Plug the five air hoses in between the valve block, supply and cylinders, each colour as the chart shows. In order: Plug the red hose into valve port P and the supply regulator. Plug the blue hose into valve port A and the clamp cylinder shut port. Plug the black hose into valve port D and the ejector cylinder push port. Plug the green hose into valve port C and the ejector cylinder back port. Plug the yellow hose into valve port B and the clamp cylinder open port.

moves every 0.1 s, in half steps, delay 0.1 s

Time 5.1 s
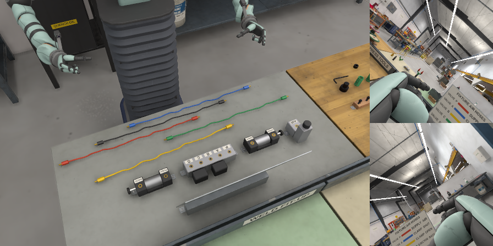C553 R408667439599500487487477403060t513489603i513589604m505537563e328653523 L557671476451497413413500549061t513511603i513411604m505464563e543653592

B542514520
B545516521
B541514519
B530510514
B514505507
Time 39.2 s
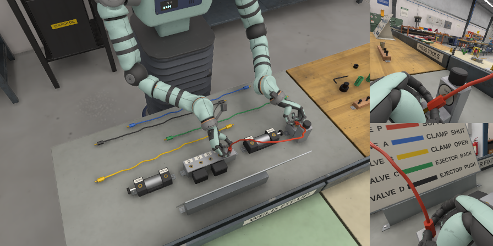C553 R536732390578555470462503407002t516529590i515549592m505538553e446696458 L603732420512555418401501486002t514472590i516454590m505462553e573697525

hold
hold
hold
hold
hold
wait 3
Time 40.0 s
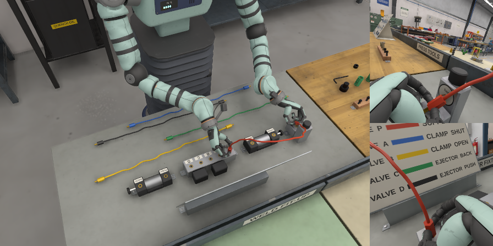C553 R536732390578555470462503407002t516529590i515549592m505538553e446696458 L603732420512555418401501486002t514472590i516453590m505462553e573697525

hold
hold
hold
hold
hold
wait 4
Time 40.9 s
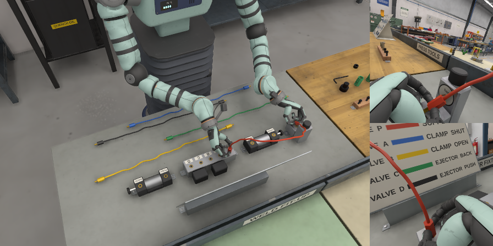C553 R536732390578555470462503407002t516529590i515549592m505538553e446696458 L603731420512555418401501486002t514472590i516453590m505462553e573697525

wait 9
Rt498513494i504482486
hold
hold
hold
hold
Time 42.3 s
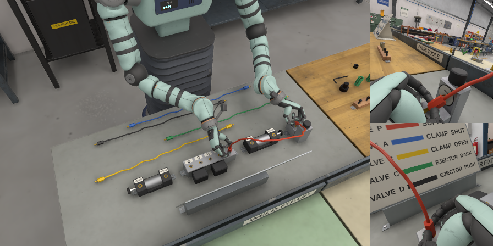C553 R536732390578555470462503407002t516528590i516549592m505538553e446696458 L603731420512555418401501486002t515472589i516453591m505462553e573697525

hold
hold
hold
hold
hold
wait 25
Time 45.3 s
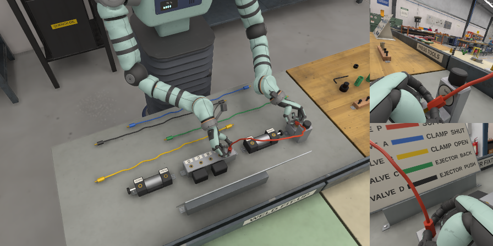C553 R536732390578555470462503407002t516528590i516549592m505538553e446696458 L603731420512555418401501486002t515472589i516453591m505462553e573697525

hold
Rt497513494
hold
R499504502 L498496499499494502500
R497500501 L499490502497490505500e472510493
L501490498497486507500e458514486
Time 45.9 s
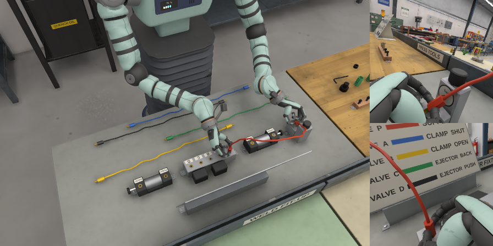C553 R536732390578555470462503408002t515528590i516548592m505538553e446696458 L603731420513555418401501485002t515472589i516453591m505462553e572697525

L500490496497482507500i503512491e453514478
R496500503 L500492496497484505500e461510475
L503494495498488504500e475504479
L503496493
L503496493
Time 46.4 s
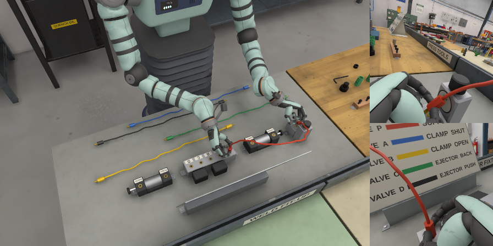C553 R536731390578555470462503408002t515528590i516548592m505538553e446696458 L604730418521554419404494472002t514472589i515453591m505462553e562700520

L503496495
L502496496
hold
hold
hold
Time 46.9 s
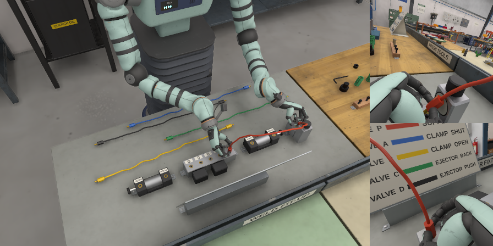C553 R536731390578555470462503408002t515528590i516548592m505538553e446696458 L605729417521554419404494471001t513471589i515452591m505462553e562700519

hold
hold
hold
hold
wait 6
L498496499494500499500t504487494i503513491
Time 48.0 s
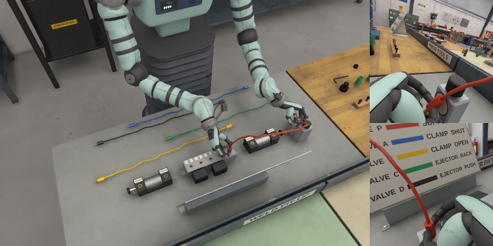C553 R536731390578555470462503408002t515528590i516548592m505538553e446696458 L605729417521554419404494471001t513471589i515452591m505462553e562700519

L498494499486500498500e489504504
L498494499479500499500
L496494500474500499500
L496494498470500497500e480506506
L498496499470500497500e446512496
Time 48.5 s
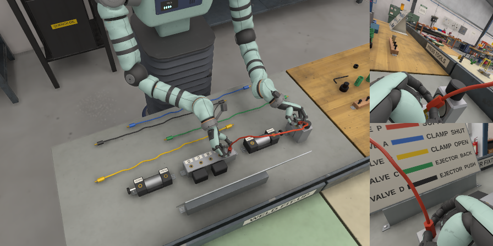C553 R536731390578555470462503408002t515528590i516548592m505538553e446696458 L605728417522539410404491473002t514471589i515452591m505462553e561701521

L499496502479500499500e433510488
L496498503487500500500e444504487
L496500503
hold
hold
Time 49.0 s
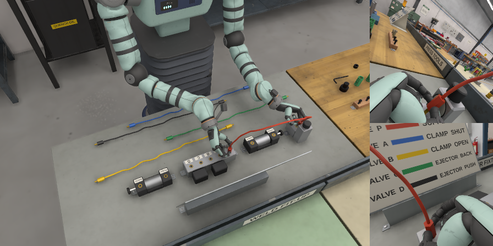C553 R536731390578555470462503408002t515528590i516548592m505538553e446696458 L604728416522525406404488475002t515471589i515452591m505462553e548703520

hold
hold
hold
hold
L499494502
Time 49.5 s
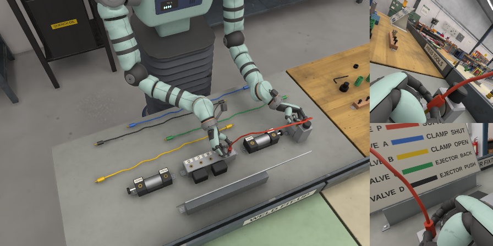C553 R536731390578555470462503408002t515528590i516548592m505538553e446696458 L604728416522525406404488474002t515472589i515452591m505462553e548703519

hold
hold
hold
hold
L500500500e493500492
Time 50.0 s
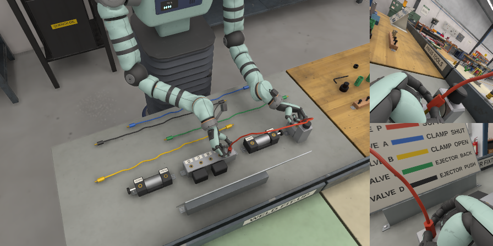C553 R536731390578555470462503408002t515528590i516548592m505538553e446696458 L605728417522525406404488474002t515472589i515452591m505462553e548703520

L501504498e490500489
L500504500e494500490
L499502502e494500495
L498504504e492498494
L498504504e490498493
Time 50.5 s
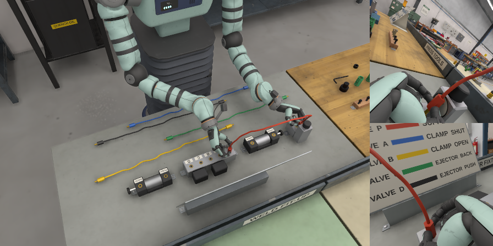C553 R536731390578555470462503408002t515528590i516548592m505538553e446696458 L605729416522525406404488474002t516471589i515452591m505462553e546703518

L498502504e492500494
L496502503e493500497
hold
Lt501487495i503514490
hold
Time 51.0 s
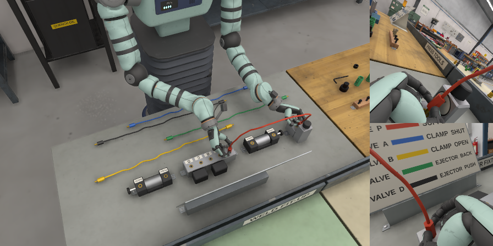C553 R536731390578555470462503408002t514528590i516548592m505538553e446696458 L605730417522525406404488475002t516471589i515452591m505462553e544703518

hold
L498500504504498500500
L497500505511498501500e502500501
L496500505514500502500
L495500506514500502500e507502503
